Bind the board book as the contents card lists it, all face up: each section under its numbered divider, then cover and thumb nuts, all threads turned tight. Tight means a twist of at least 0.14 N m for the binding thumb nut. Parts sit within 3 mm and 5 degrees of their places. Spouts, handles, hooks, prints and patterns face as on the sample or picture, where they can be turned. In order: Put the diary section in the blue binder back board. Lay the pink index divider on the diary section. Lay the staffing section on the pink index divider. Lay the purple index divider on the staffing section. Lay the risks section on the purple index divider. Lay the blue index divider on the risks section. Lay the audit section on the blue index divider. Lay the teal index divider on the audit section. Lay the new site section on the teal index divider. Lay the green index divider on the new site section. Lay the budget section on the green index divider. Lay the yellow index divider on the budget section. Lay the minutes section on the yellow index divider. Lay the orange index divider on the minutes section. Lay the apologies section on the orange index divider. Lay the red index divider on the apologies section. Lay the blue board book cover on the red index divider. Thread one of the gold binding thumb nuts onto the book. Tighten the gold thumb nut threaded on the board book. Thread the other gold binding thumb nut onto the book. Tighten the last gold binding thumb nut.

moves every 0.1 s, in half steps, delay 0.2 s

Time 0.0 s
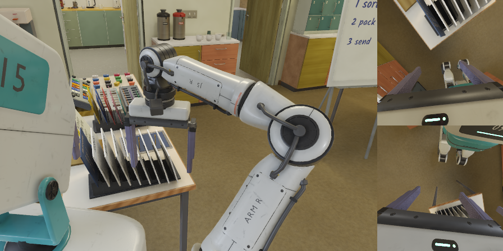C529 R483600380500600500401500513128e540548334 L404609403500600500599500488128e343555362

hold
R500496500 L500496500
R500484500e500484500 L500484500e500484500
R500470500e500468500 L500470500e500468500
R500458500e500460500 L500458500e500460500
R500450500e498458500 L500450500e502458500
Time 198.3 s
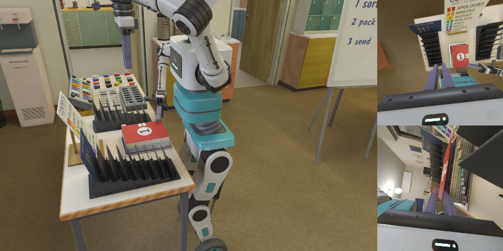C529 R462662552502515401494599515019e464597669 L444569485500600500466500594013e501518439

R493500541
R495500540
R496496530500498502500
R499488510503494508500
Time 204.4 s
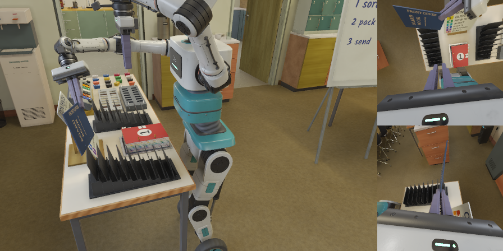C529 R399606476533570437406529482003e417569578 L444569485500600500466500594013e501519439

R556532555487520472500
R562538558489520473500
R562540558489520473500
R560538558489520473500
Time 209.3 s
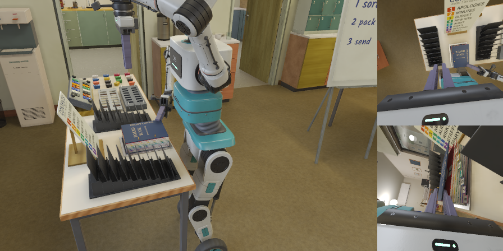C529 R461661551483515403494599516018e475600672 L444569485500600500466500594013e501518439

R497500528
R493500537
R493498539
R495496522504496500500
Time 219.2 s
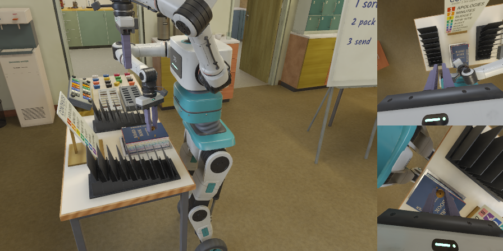C529 R459655521503600497438500422026e415578585 L444569485500600500466500594013e501518439

R500502500500410500500
R500502502500408500500
R500502502500430500500
R500502500500468500500
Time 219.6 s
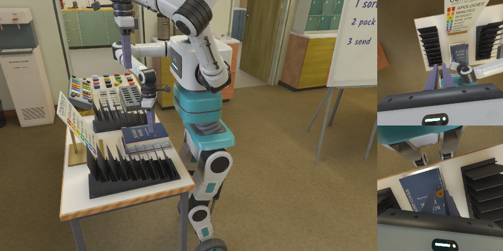C529 R459656521504600500502500400026e415578584 L444569485500600500466500594013e501518439

hold
hold
R505510505500500500500
R511520507
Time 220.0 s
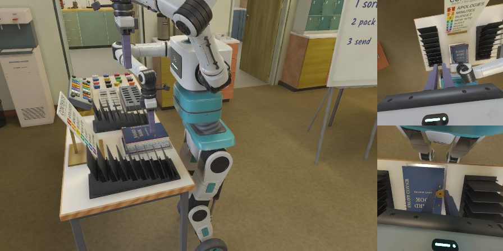C529 R459656521504600501525500403026e416578583 L444569485500600500466500594013e501518439

R513520506
R512518503
R508514503
R504508502
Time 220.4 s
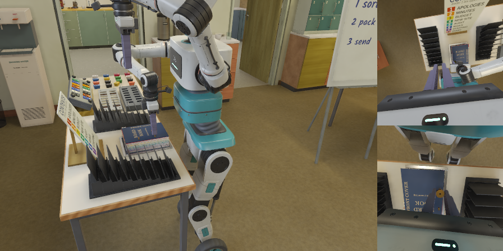C529 R461660522504600501525500403026e416580583 L444569485500600500466500594013e501518439

hold
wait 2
R500502500
hold
R500504498
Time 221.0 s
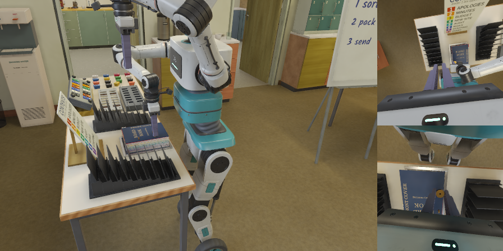C529 R462662523504600501525500403026e416581583 L444569485500600500466500594013e501518439

R500504498
R500506500
R500508502e503496494
hold
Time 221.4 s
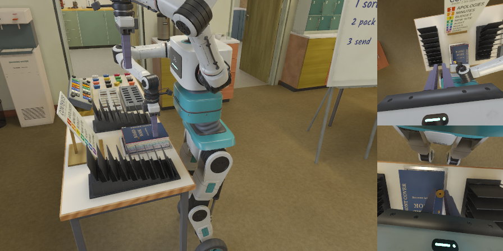C529 R462663523504600501525500403026e416581582 L444569485500600500466500594013e501518439

hold
hold
R500502500
R500506500
R500508500
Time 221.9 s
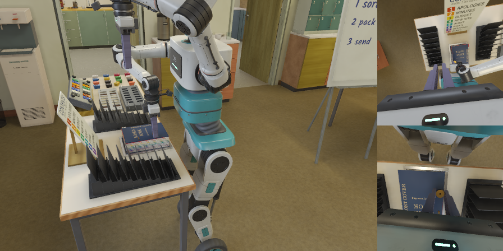C529 R462664523504600501525500403026e416581582 L444569485500600500466500594013e501518439

R500506500500506500500
R500502500502544500500
R500502498504586500500
R500502498504604500500
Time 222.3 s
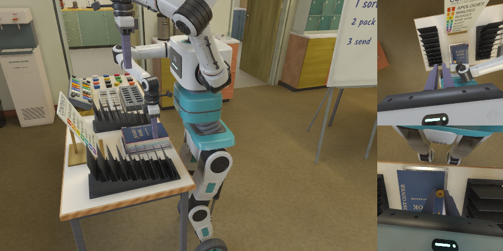C529 R462665523504600501524500403026e416582582 L444569485500600500466500594013e501518439

R500502498504606500500
R500502500504606500500
R500502500504606500500
R500502500504606500500
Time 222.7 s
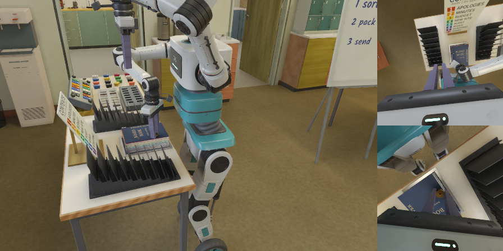C529 R462665523504600500463502407026e416585583 L444569485500600500466500594013e501518439

R500502498504606498500
R500502498504606498500
R500502498504606498500
R500502498504606500500
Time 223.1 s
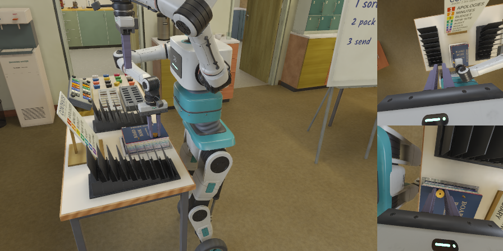C529 R461665523503600500404503473026e416588583 L444569485500600500466500594013e501518439

R498502500504606500500
R498502500502606500500
R498502500504606500500
R498502500504606500500e504514500
